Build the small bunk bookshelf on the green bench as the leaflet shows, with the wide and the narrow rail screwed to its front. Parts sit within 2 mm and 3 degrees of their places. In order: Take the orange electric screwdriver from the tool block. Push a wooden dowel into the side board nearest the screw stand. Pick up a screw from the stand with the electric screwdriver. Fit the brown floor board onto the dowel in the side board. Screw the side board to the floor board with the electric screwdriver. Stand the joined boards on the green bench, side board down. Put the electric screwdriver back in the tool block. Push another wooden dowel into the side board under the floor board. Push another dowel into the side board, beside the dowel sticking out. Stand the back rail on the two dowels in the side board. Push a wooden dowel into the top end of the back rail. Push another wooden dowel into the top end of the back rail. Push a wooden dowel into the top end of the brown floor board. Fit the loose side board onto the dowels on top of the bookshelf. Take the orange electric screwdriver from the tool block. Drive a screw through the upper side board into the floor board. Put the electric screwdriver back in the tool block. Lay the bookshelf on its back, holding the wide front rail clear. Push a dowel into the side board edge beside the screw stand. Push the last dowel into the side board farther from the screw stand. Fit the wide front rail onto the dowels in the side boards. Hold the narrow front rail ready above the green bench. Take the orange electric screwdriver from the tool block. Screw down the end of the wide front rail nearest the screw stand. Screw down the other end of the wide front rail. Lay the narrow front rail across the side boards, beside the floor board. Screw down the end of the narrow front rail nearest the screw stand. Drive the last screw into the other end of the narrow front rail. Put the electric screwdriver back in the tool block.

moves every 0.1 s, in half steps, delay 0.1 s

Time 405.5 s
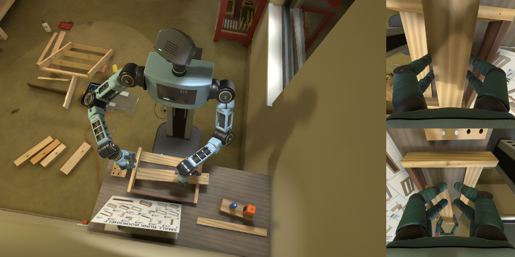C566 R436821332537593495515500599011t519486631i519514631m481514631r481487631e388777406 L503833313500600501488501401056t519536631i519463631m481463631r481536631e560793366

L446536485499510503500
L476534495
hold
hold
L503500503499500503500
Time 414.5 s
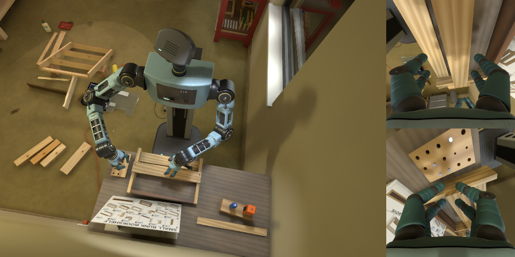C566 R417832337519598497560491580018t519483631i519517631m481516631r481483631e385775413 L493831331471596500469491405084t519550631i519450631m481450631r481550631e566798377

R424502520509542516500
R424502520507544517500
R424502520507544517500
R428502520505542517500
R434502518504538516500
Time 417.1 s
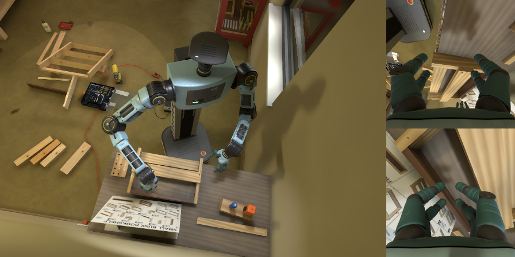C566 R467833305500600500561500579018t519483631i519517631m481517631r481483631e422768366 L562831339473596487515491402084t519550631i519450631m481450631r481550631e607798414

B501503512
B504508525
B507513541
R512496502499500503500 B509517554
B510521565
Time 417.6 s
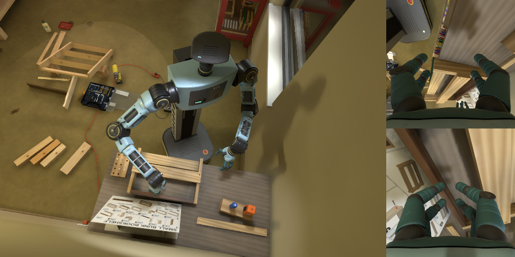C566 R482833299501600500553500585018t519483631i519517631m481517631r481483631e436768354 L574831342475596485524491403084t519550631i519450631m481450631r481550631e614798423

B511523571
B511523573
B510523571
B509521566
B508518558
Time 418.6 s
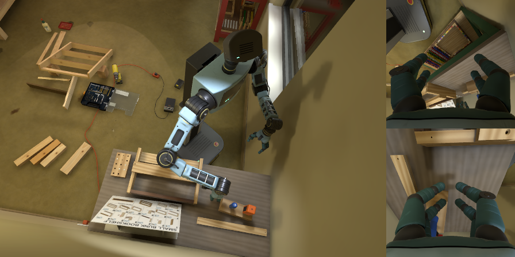C566 R557833294500600500517500599018t519483631i519517631m481517631r481483631e487768327 L625831369482596476559491420084t519550631i519450631m481450631r481550631e629799455

hold
hold
hold
hold
hold
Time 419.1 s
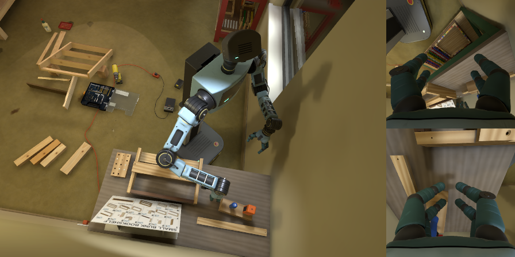C566 R556833294500600500517500599018t519483631i519517631m481517631r481483631e487768327 L624831368483596476559491420084t519550631i519450631m481450631r481550631e629798455

hold
R497500499t500499500i500502500m500502500r500499500
R493504477t500487500i500513500m500514500r500487500
R483510448t500482500i500518500m500518500r500482500
R475516417
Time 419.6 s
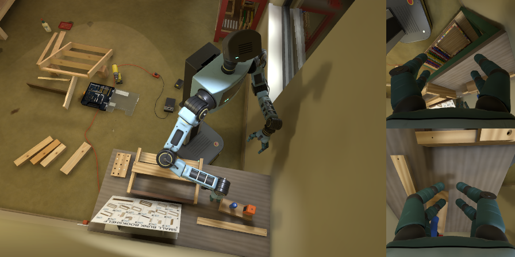C566 R555834291500600500517500599032t519475631i519523631m481523631r481477631e488768327 L624831368483596476559491420084t519550631i519450631m481450631r481550631e629798455

R468522399
R463524388t500498500
R462526384
R463530383498498501500
R466538391
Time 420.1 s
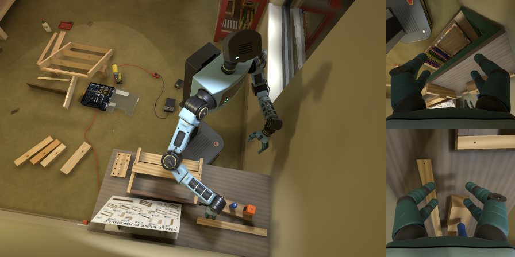C566 R548839269501600501517499599054t519465631i519535631m481534631r481465631e498771323 L624831368483596476559491420084t519550631i519450631m481450631r481550631e629798455

R476552425
R487562462
R494548490
hold
hold
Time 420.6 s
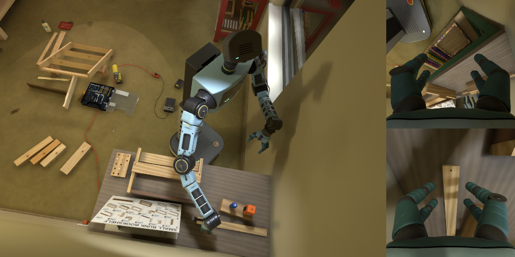C566 R544850256500600501516499599054t519465631i519535631m481535631r481465631e510773321 L624831368483596476559491420084t519550631i519450631m481450631r481550631e629798455

hold
hold
R500518504
R500536506
R500544506
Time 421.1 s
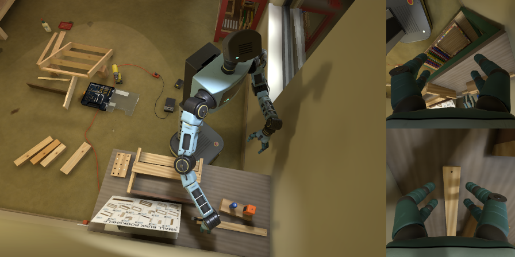C566 R544852256500600500516500599054t519465631i519535631m481535631r481465631e511773321 L624831368483596476559491420084t519550631i519450631m481450631r481550631e629798455

R500542506
R500536504
R501532502
R501520502
R499510503
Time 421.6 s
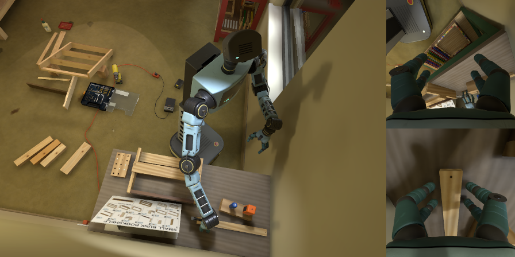C566 R544861256500600500516500599054t519465631i519535631m481535631r481465631e518775322 L624831368483596476559491420084t519550631i519450631m481450631r481550631e629798455

hold
hold
hold
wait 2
R500496504
hold
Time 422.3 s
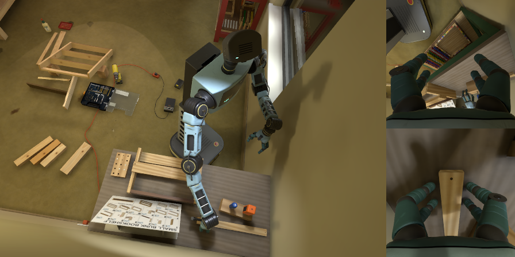C566 R544862256500600500516500599054t519465631i519535631m481535631r481465631e518775322 L624831368483596476559491420084t519550631i519450631m481450631r481550631e629798455

hold
R500496504
hold
hold
hold
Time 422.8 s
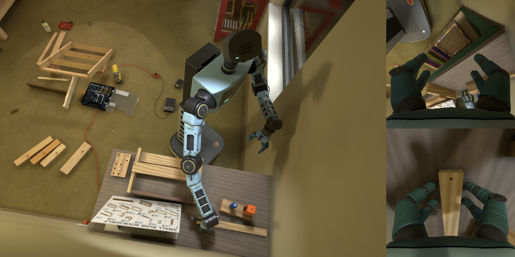C566 R544862256500600500516500599054t519465631i519535631m481535631r481465631e518775322 L624831368483596476559491420084t519550631i519450631m481450631r481550631e629798455

Rt500505500i500495500m500495500r500505500
hold
Rt500505500i500495500m500495500r500505500
Rt500505500i500495500m500495500r500505500
Rt500506500i500495500m500495500r500505500
Rt500506500i500495500m500495500r500505500
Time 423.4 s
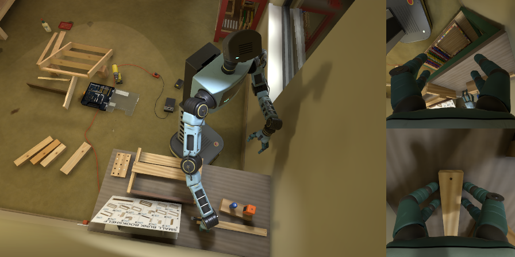C566 R544862256500600500516500599041t519472631i519529631m481529631r481471631e518775322 L624831368483596476559491420084t519550631i519450631m481450631r481550631e629798455

Rt500506500i500495500m500495500r500505500
Rt500501500i500500501m500499500r500505500
Rt500509497i500487497m500486496r500513497
Rt500526488i500461481m500461481r500537482
Rt500539476i500446459m500446459r500552460
Rt500541473i500444451m500444451r500554452
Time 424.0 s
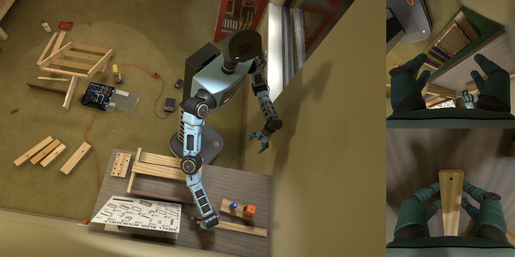C566 R544862256500600500516500599031t519478630i519525631m481525631r481477631e518775322 L624831368483596476559491420084t519550631i519450631m481450631r481550631e629798455

Rr500553453
Rt500539475
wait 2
R500470504
R497442503
R491412506
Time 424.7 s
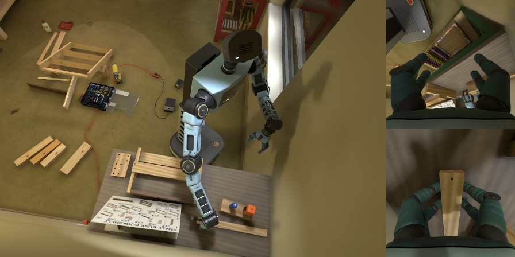C566 R544860256500600500516500599030t519479630i519525631m481525631r481478630e514775322 L625831368483596476559491420084t519550631i519450631m481450631r481550631e629798455

R488394507
R484382509e432470497
R480382508
R471404508
R464434508
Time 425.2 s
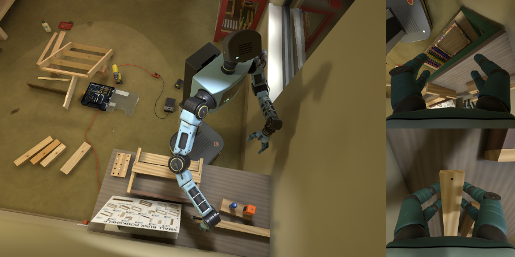C566 R541837257499600499516501599030t519479630i519525631m481525631r481478630e499768321 L624831368483596476559491420084t519550631i519450631m481450631r481550631e629798455

R471464508
hold
hold
hold
hold
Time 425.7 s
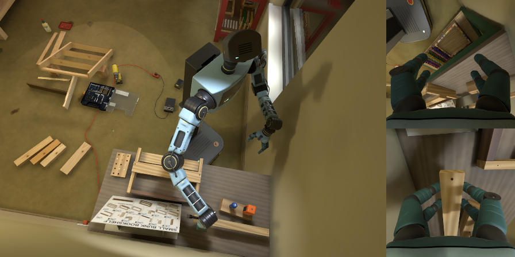C566 R536832258499600500516500599030t519479630i519525631m481525631r481478630e495766322 L624831368483596476559491420084t519550631i519450631m481450631r481550631e629798455

R500468511503506492500 L489494494491496499500t500489500i500511500m500511500r500489500
R502438521507512486500 L475490482480492499500i500518500m500519500r500482500
R505406533512520482500 L466486475468490500500t500498500i500503500m500504500r500497500
R508388542518522480500 L464486476459488499500t500499500i500502500m500503500r500498500
R511378549521524477500 L471486477454490499500t500479497i500528494m500528494r500472494
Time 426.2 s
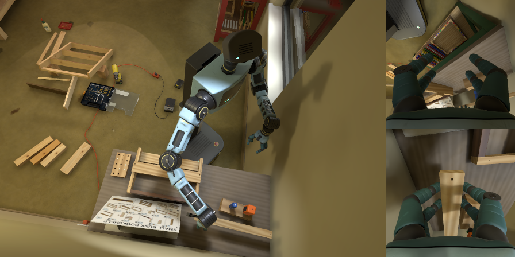C566 R537821261506600504523495597030t519479630i519525631m481525631r481478630e489761322 L621829364484592464562482424066t519543631i519460631m481461631r481540632e626800459

R514376555523524476500 L477488481452490500500t500496500i500501500m500501500r500498500
R515378563525524477500e464458506 L484490483452492498500i500495500
R518382570529524480500e467464509 L488490486452492498500r500513501
R519390579531522481500e468470513 L495492487451492496500
R522396586534520482500t499538476i500444450m500444450 L498494490451494496500
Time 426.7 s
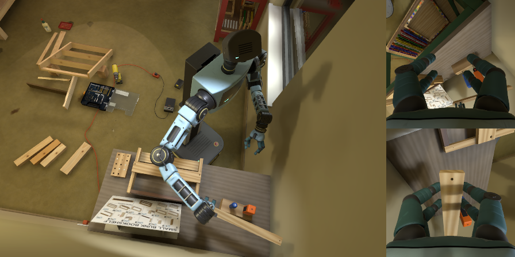C566 R541794275525595520539472587030t519479630i519525631m481525631r481478630e481751324 L616827359489572432567455441060t519539631i519462631m481462631r481538631e620802472

R524406596536518483500e476488516 L503494492451496496500e472494554
R527414603537516485500e481504516 L506496493451496496500
R527426610539514489500e481508516 L510496494451496496500e500490543
R530434615540512492500e487516516 L511498495451496496500e528484536
R531446619543510495500 L514498497451498496500
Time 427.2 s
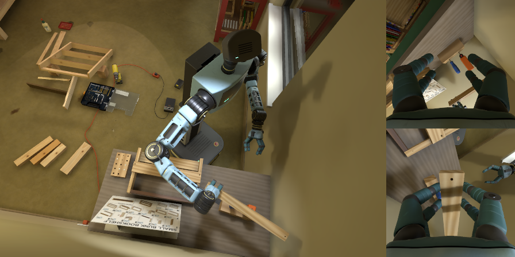C566 R547777294536586537545449573030t518479630i519525631m481525631r481478630e476751327 L617825356492547412567437460061t519539631i519461631m481461631r481539631e618800482

R533456623545506499500 L516498498449500497500
R534468626545504503500 L519498499449502497500
R535476628546502507500 L519498499450502499500
R535484628545500510500 L516498498452502498500
R532490627545498514500 L514498497452502498500e531496466
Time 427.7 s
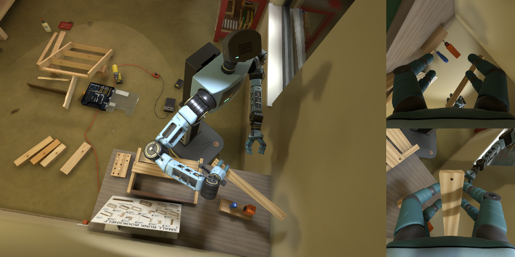C566 R554770321536571561550430551030t518479630i519525631m481525631r481478630e476755329 L621824354492512401566426486061t519539631i519461631m481461631r481539631e630796482

R531496624544496517500 L510498494452504500500
R531502619542494519500 L505496491451506501500
R530504615541492522500 L500496489451506502500
R529506609538492524500 L497496486452506504500
R525506593533494523500 L492496486458506504500
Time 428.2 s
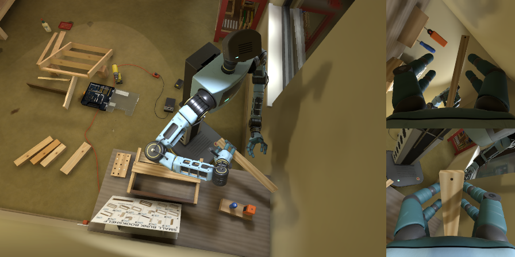C566 R561769346523553582559426531030t518479630i519525631m481525631r481478630e477749326 L622824352490477403566426511061t519539631i519461631m481461631r481539631e631798470

R520506576527496519500 L488494486465506505500
R513504549518498512500 L490494491477506503500
hold
hold
R500498506t500538477i500445449r500553454
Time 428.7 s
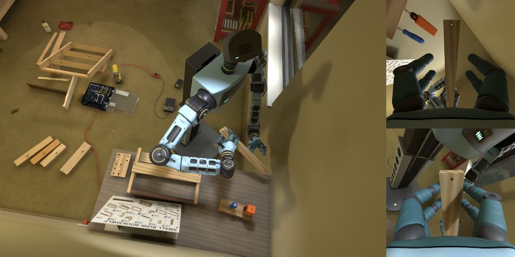C566 R564770358515542590567429522030t518479630i519525631m481525631r481478630e481752324 L620822350487458410569431522061t519539631i519461631m481461631r481539631e628799460

hold
hold
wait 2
R501500502
hold
hold
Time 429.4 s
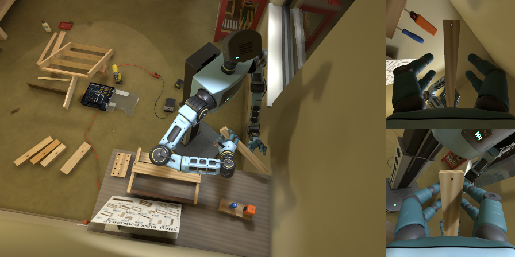C566 R565770359516542590567429521030t518479630i519525631m481524631r481478630e481753324 L621822350487458410569431522061t519539631i519461631m481461631r481539631e628799460

hold
L497490482
L496480463
L493472447
L495472444
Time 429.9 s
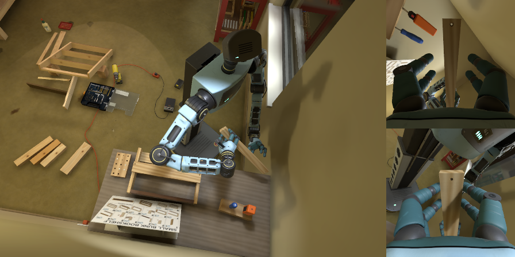C566 R565770359516542590567429521030t518479630i519525631m481524631r481478630e481753324 L620820344486458410569431522061t519539631i519461631m481461631r481539631e628799457

L495474450
L496478458
L497480467
L497484471
L497488482
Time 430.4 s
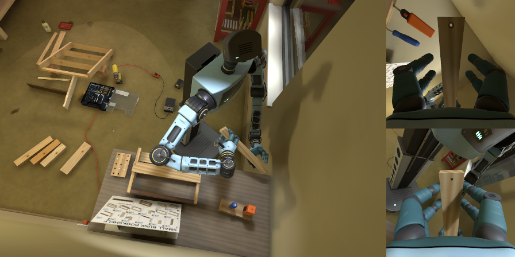C566 R565770359516542590567429521030t518479630i519525631m481524631r481478630e481753324 L619815335487458410569431522061t519539631i519461631m481461631r481539631e627799450

hold
hold
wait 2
Rt500538478m500445449 Lt500495500i500505500m500505500r500495500
hold
Li500505500m500505500r500495500
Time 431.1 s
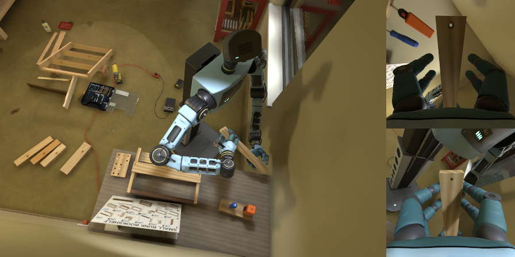C566 R565770359516542590567429521030t518478630i519525631m481524631r481478630e481753324 L619815333487458410569431522057t519536632i519463631m481463631r481537631e626798449

Lt500495500i500505500m500505500r500495500
L501498502499500498500t500495500i500505500m500505500r500495500
Lt500495500i500505500m500505500r500495500
Lt500494500i500505500m500505500r500495500
L499498503500500500500t500494500i500505500m500505500r500495500
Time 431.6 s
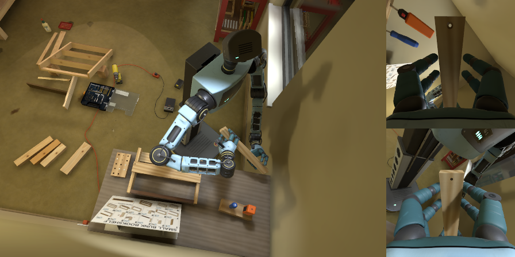C566 R565770358516542590567429521030t518478630i519525631m481524631r481478630e481753324 L619815333486458410568430522041t519528632i519471631m481471631r481530631e626798448

Lt500494500i500505500m500505500r500495500
Lt500494500i500505500m500506500r500495500
Lt500499500i500501500m500501500r500495500
Lt500498499i500502499m500502499r500499499
Lt500481492i500528489m500528489r500474490
Lt500465481i500549470m500549470r500454471
Lt500457471i500557451m500557451r500445452
Lt500458472r500447453
Lt500459473
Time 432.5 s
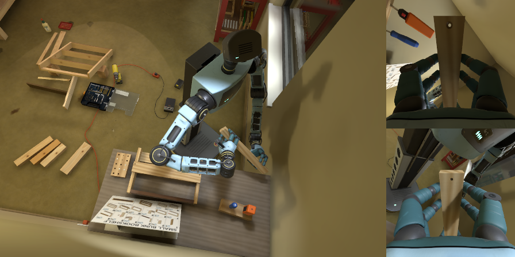C566 R565770358515542590567429522031t518478630i519525631m481525631r481478630e481753324 L619815333486458410568430522030t519521630i519475631m481475631r481521630e626798449

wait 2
Rt500521492i500463481m500464481r500534483
Rt500501500i500501500m500500501r500499500
Rt500498500i500502500m500502500r500498500
Rt500496500i500504500m500504500r500496500
R500500504500500500500t500490500i500509500m500509499r500490500
Rt500479500i500518499m500518499r500480499
Rt500484501i500513500m500514500r500484500
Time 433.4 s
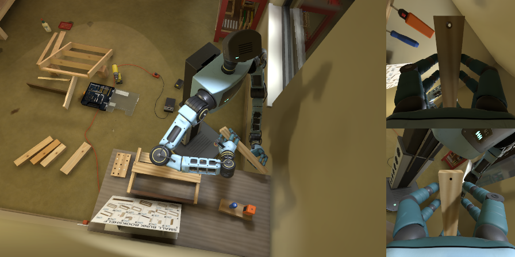C566 R565770359515542590567429522062t518461631i519539631m481538631r481463631e481753324 L619815333486458410568430522030t519521630i519475631m481475631r481521630e626798448

Rm500508500r500491500
hold
hold
R495492489
R491480463
R495474435495500498500 Lt500460474i500557450m500556450r500448454
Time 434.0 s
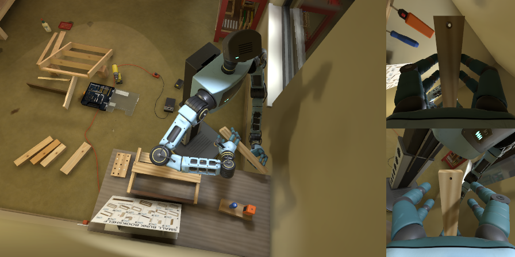C566 R564769356516542589567429522070t518456631i519543631m481543631r481458631e481752324 L619815333486458410568430522030t519521630i519475631m481475631r481521630e626798448

R508480413485498495500
R525498412475496491500
R544520422464496486500
R555536433459494484500
R559544437455494484500
